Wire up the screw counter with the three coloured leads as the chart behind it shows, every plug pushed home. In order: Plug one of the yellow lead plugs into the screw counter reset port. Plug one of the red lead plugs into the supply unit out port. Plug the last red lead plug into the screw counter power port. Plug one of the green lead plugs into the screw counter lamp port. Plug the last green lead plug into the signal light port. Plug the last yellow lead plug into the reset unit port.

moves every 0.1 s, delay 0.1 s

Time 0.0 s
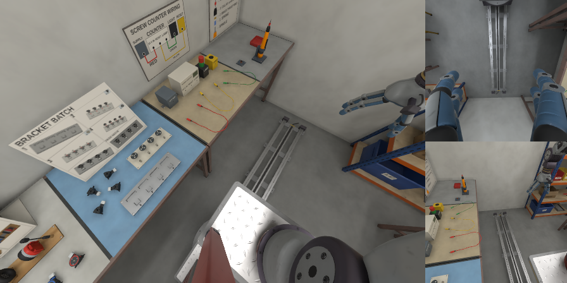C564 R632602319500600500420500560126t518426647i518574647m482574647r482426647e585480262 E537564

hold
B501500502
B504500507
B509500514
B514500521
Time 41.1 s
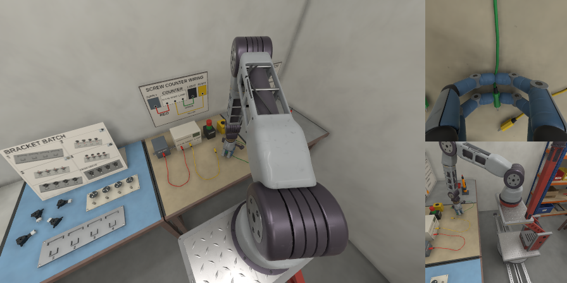C549 R527696390500600500452500413000t519493630i518504630m482511629r482489629e528542368 E473549

R500486500500502500500t500518486r500526481
R495474501500505500500
R487464501500509500500
R473465503500512500500
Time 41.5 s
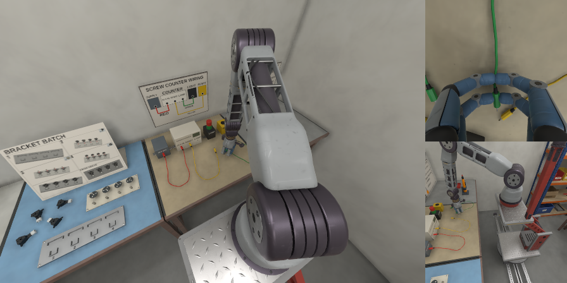C549 R525687390500600500446500416000t519493630i518504630m482511629r482489629e527534365 E473549

R458478505500513500500
R448491506500513500500
R444497506500513500500
R445500507500513500500
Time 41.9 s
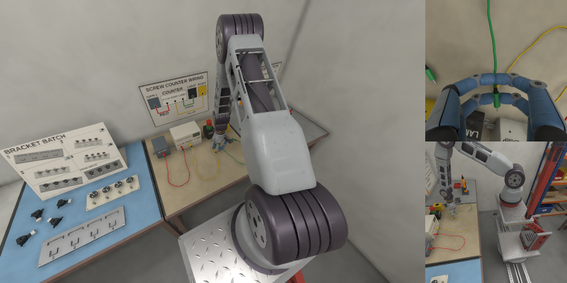C549 R506681393500600500431501428000t519493630i518504630m482511629r482489629e513530361 E473549

R447502507500513500500
R454505507500513501500
R463511506500512501500
R475515506500512501500
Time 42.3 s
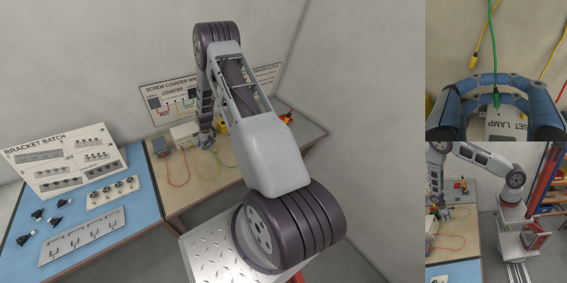C549 R485684396500600500418500443000t519493630i518504630m482511629r482489629e500534359 E473549

R487516505500513500500
R495512504500510500500
R499506501500505500500
hold
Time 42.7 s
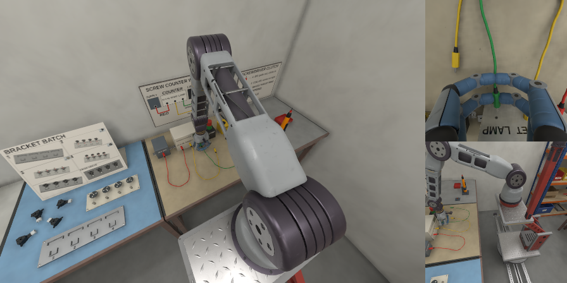C549 R483688397500600500412500453000t519493630i518504630m482511629r482489629e497540360 E473549

R500500500
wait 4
R499500503500502500500
R497500505499504500500
R496500507499504500500
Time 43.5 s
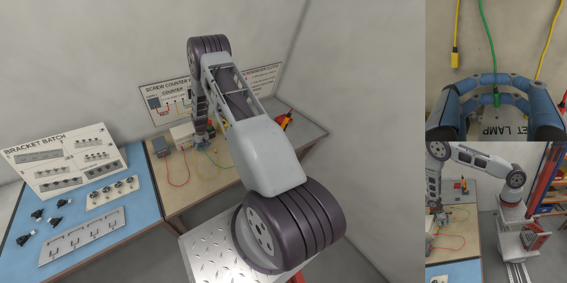C549 R483688398500600500411500454000t519493630i518504630m482511629r482489629e497540360 E473549

R496500507499503499500
R497500506499502499500
R497500505
R497500506
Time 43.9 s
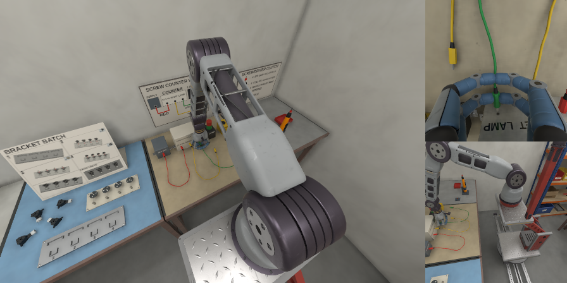C549 R481688400501600498409500458000t519493630i518504630m482511629r482489629e497542360 E473549

R496500506
R496499507
R497499506
R496499508
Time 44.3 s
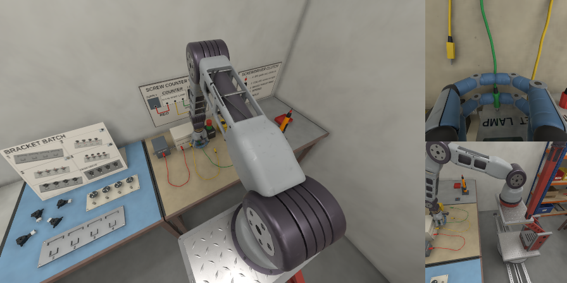C549 R480688402501600498409500458000t519493630i518504630m482511629r482489629e496543361 E473549

R496499509
R496498509
R495498510
R495498510
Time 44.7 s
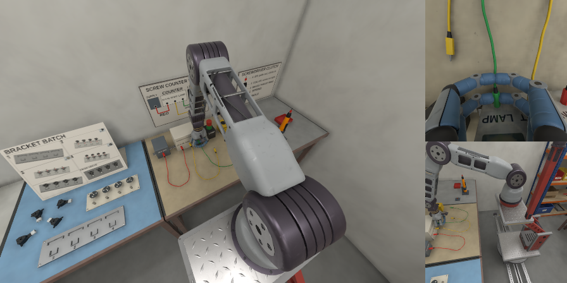C549 R479688404501600498409500458000t519493630i518504630m482511629r482489629e496544361 E473549

Ri500473477m500474481
R498498505
R499499502
R500499501
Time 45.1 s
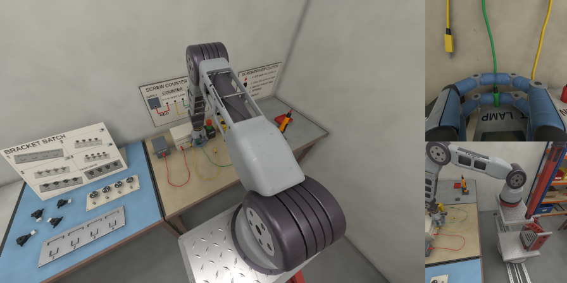C549 R479688404501600498409500458000t519493630i518504630m482511629r482489629e496544361 E473549

R500500500
R501500499
hold
hold
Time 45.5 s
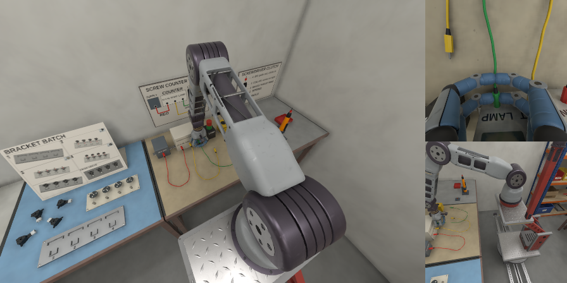C549 R479688404501600498409500458000t519493630i518504630m482511629r482489629e496544361 E473549

hold
R501499499t499511491i500482485m500481488r500519488
Rt500498498i500500496m500496497r500504497
R501497498t500488501i500514500m500508501r500492501
R505488497t500487502i500516501m500510501r500490501
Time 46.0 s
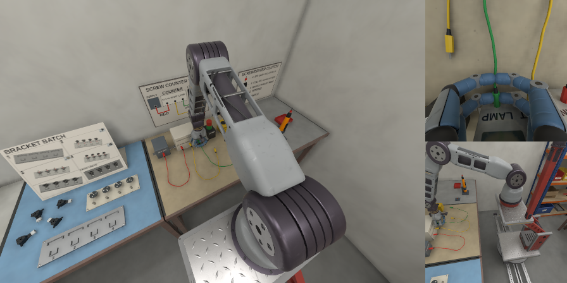C549 R479687404501600498409500458000t519491629i518506629m482512630r482488629e496543361 E473549

R511478496500498501500t500489502i500515502m500510502r500490502
R526477501500494501500t500496500i500506501m500504501r500496501
R541484506500490500500t500500499
R550493510500488500500t500501500i500499500r500501500
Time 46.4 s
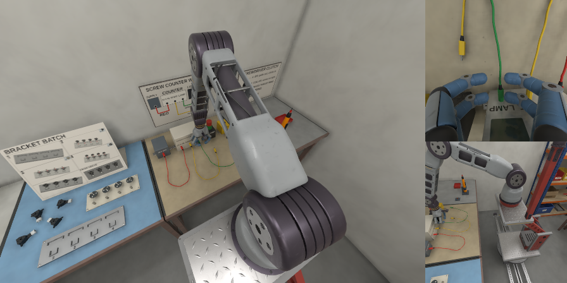C549 R489679404501600499413500451026t519479630i518521631m482521631r482479631e503535360 E473549

R551497512500487500500m500499500
R551500513500487500500
R551500513500488500500
R551501513500488500500
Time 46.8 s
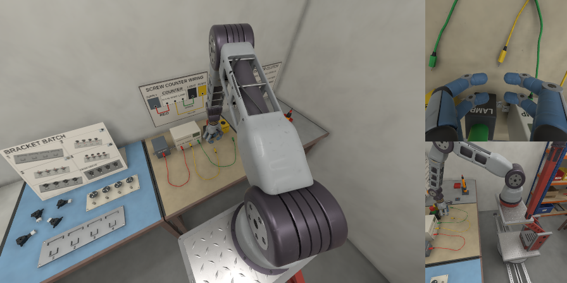C549 R507679409500600499422500438025t519480631i518520631m482520631r482480631e517535364 E473549

R551501513501488500500
R551504513501488500500
R549507513501488500500
R543512511500488500500
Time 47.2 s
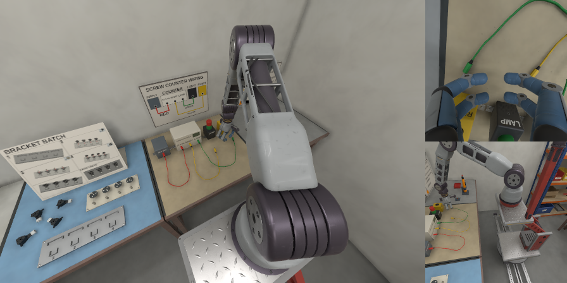C549 R528680414500600499433500425025t519480631i518520631m482520631r482480631e532537366 E473549

R536514509500488500500
R527514507500487500500
R518510505501488500500
R509506502501493500500
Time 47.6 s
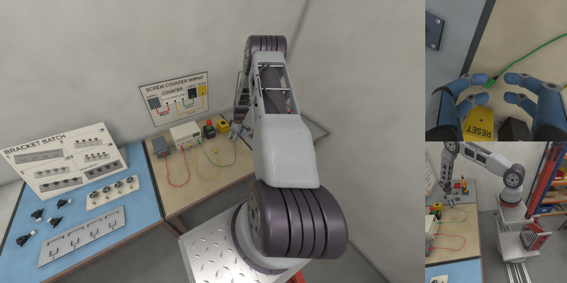C549 R542685418499600499449499414025t519480631i518520631m482520631r482480631e540543368 E473549

R503502500
hold
hold
R500500500
hold
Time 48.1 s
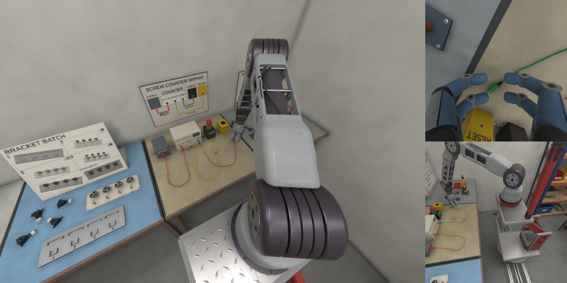C549 R543686418500600500451500413025t519480631i518520631m482520631r482480631e540543368 E473549

hold
R499502500500508500500
R497503500500516500500
R495505499500520500500
R495505499500520499500
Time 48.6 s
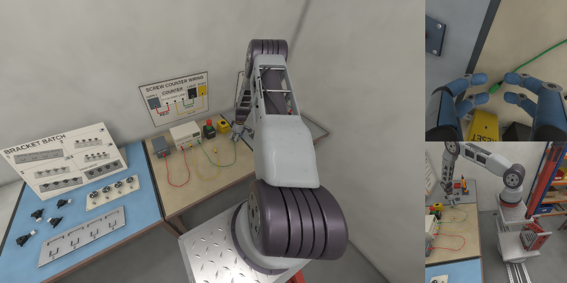C549 R542687418500600500436500423025t519480631i518520631m482520631r482480631e540544369 E473549

R495507499500520499500
R495507499500520500500
R496508499500520500500
R496508499500520500500
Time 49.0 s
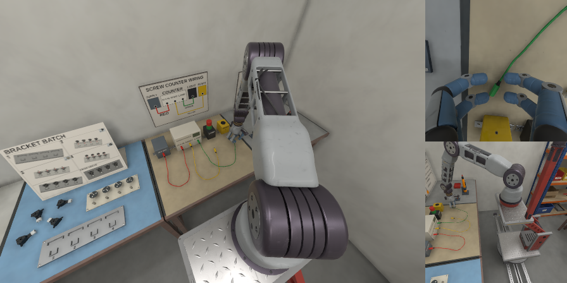C549 R540690417500600500417500444025t519480631i518520631m482520631r482480631e538546369 E473549

R497508500500520500500
R499508500500520500500
R500507500500520500500
R500506500500519500500
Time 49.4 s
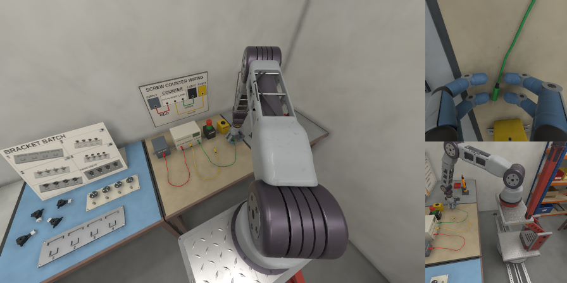C549 R540693417500600500405500470025t519480631i518520631m482520631r482480631e538549370 E473549

R500505500500514500500
R500505500500509500500
R500505500
R500504500
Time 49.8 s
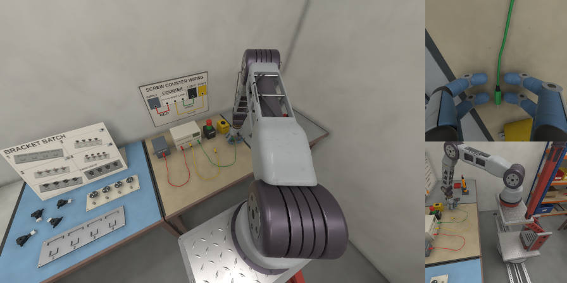C549 R540695417500600500401500484025t519480631i518520631m482520631r482480631e538551370 E473549

R500503500500500500500
R500502500
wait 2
Rt500503500i500496500m500496500r500504500
Rt500505500i500495500m500495500r500505500
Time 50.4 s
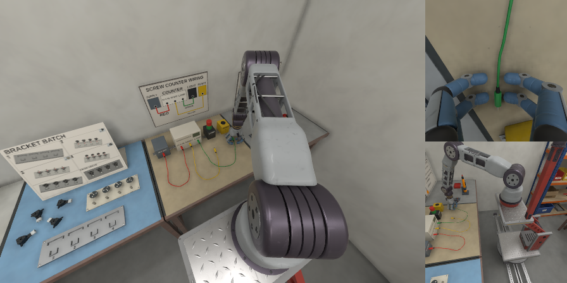C549 R540696417500600500401500484023t519480631i518519631m482519631r482481631e538552371 E473549

Ri500495500m500495500r500505500
Rt500503500i500495500m500495500r500505500
Rt500503500i500495500m500495500r500505500
Rt500503500i500495500m500495500r500505500
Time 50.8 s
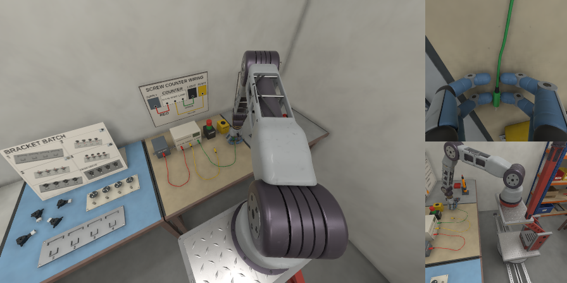C549 R540696417500600500401500484012t519485631i518513631m482513631r482487631e538552371 E473549

Rt500503500i500495500m500501500r500499500
Rt500504500i500495500m500501500r500499500
Rt500504500i500495500
Rt500504500i500495500
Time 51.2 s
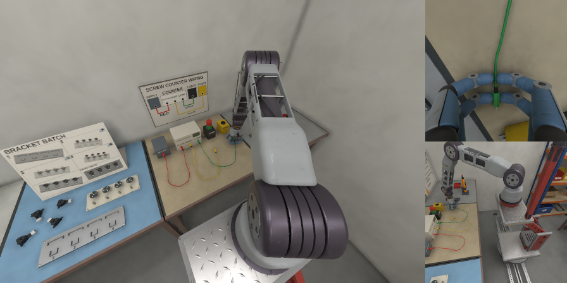C549 R540696417500600500401500484001t519490631i518507631m482514631r482486631e538552371 E473549

Rt500504500i500495500
Rt500504500i500494500
Rt500502500i500499500
Rt500507495i500488492m500489494r500512494
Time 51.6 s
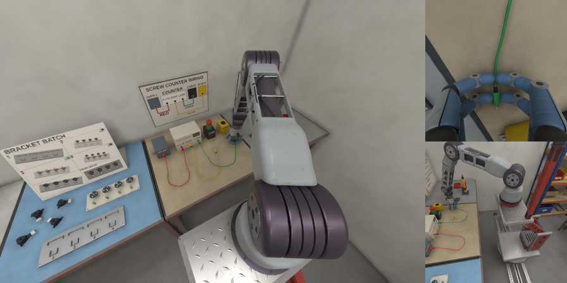C549 R540696417500600500401500484000t519491632i518507632m482514631r482486631e538551371 E473549

Rt500514489i500478483m500478486r500522486
Rt500519484i500472475m500473479r500527479
R500496500500499500500m500474480r500526480
R500486500500498500500t499518486i500473477m500475481r500526481
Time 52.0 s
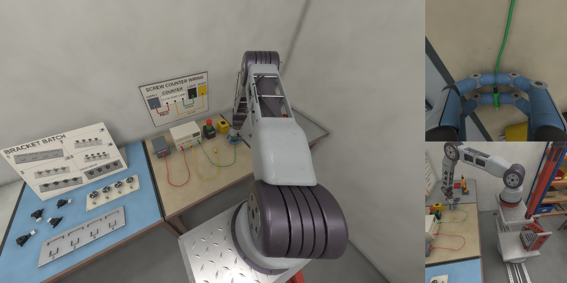C549 R540696417500600499401500484000t519493629i518505630m482511629r482489629e538551371 E473549

R495473499500496500500i500473478
R487463496500494500500
R473465493500492500500t501516488m500474481
R460477488500491500500
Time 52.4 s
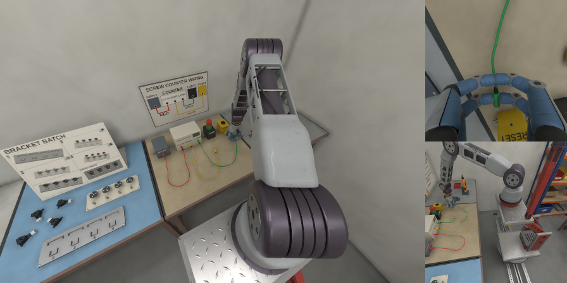C549 R534683416500600500403500476000t518494629i518503629m482511629r482489629e534540367 E473549

R450491485500491500500
R448498485500491500500
R454505488499492500500
R463511492499492501500
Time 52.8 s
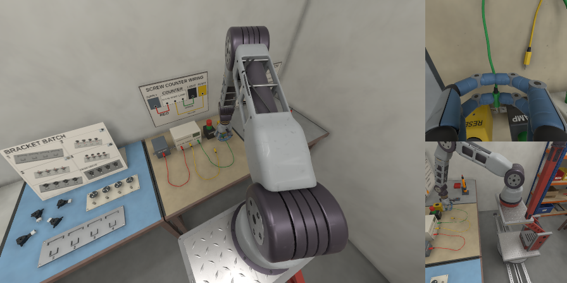C549 R514681410501600500407501464000t519494629i518503629m482511629r482489629e520536365 E473549

R475515496500491501500
R486516500500491500500
R495512503500493500500
R499507502
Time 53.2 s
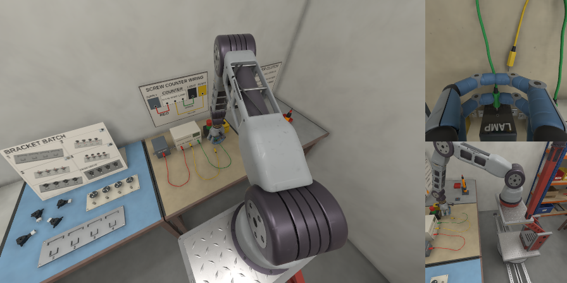C549 R507687409500600500411500454000t519494629i518503629m482511629r482489629e515542366 E473549

hold
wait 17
Rt499517487
hold
R499500502501501500500
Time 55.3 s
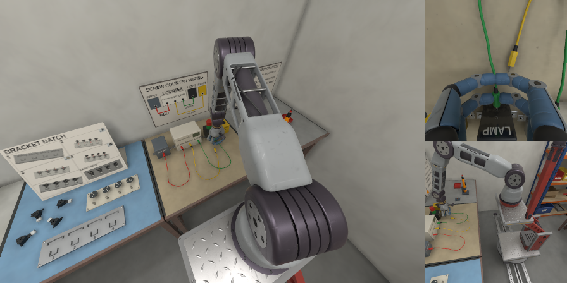C549 R507688410500600500412500453000t518494629i518504629m482511629r482489629e515542366 E473549

R498500505501501501500
R496501507502502501500
R496501508502502501500
R496500507
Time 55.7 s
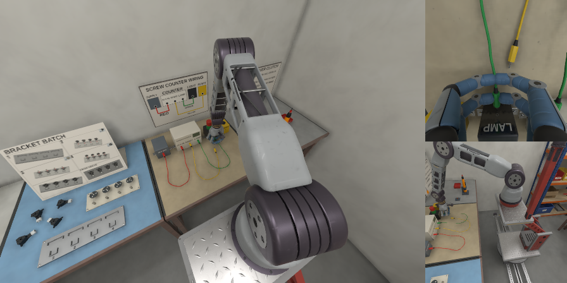C549 R506688412499600502411500455000t518494629i518503629m482511629r482489629e515543366 E473549

R498500506
R497500505
R497500506
R496499506
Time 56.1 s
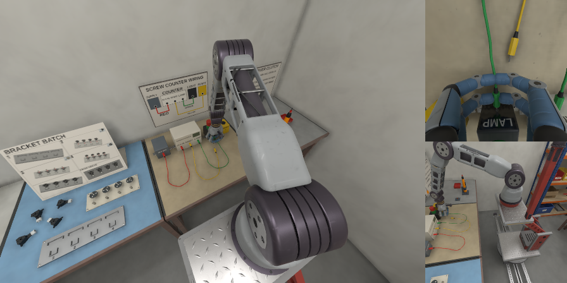C549 R505688415499600502410500456000t518494629i518503629m482511629r482489629e514544367 E473549

R497499507
R496499508
R496499509
R495498509
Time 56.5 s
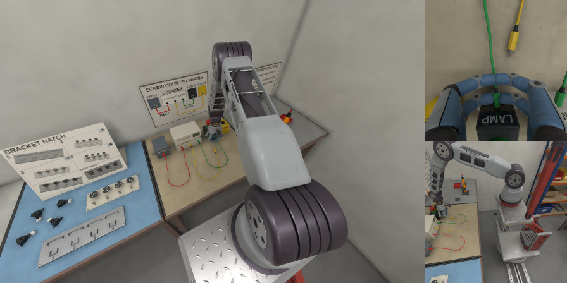C549 R504688416499600502410500456000t518494629i518503629m482511629r482489629e514545367 E473549

R495497510
R495497511
R496498508r500526481
R497498506
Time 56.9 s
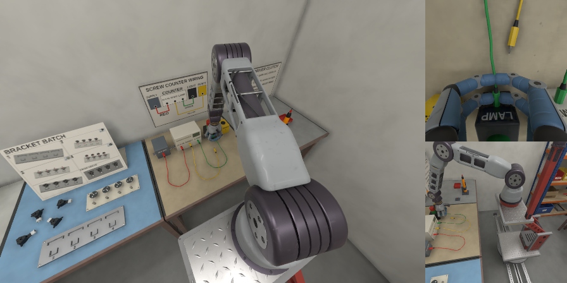C549 R503688418499600501410500456000t518494629i518503629m482511629r482489629e514546367 E473549

R498499504
R500499502
R500499500
R500499500
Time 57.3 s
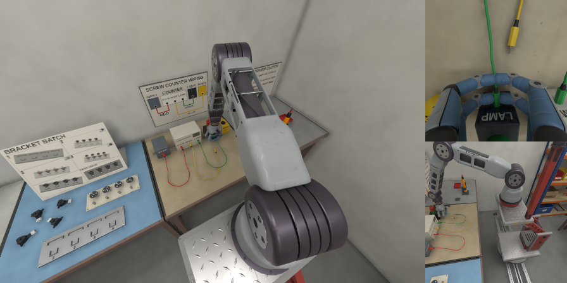C549 R503688417499600502410500456000t518494629i518503629m482511629r482489629e514545367 E473549

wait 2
R500499500t501516487i500475479m500475482r500525482
Rt501508493i500486489m500484490r500516490
R500499499t500494500i500505498m500499498r500501498
R501496498t500487501i500516501m500509501r500491501
R502486493500502500500t500486502i500518502m500510502r500490502
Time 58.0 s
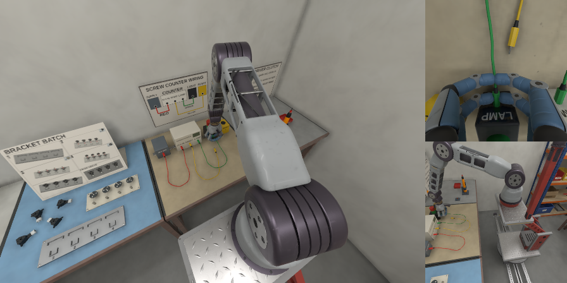C549 R503687417499600502410500456005t519488629i518509629m482513629r482486629e514545367 E473549

R504476485500504500500t500489502i500515502m500509502r500491502
R505479469499506500500t500497500i500505501m500504501r500497501
R505490455498507500500m500501500
R503504451498508499500m500499500
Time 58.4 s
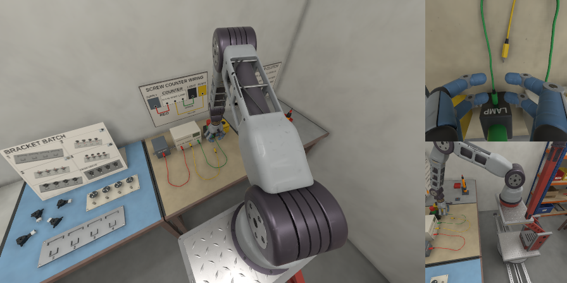C549 R505680406499600502407500462027t519479631i518521631m482521631r482479631e514534363 E473549

R502512457499508499500t500501500
R502515468499508499500
R502513478499508500500
R501508489
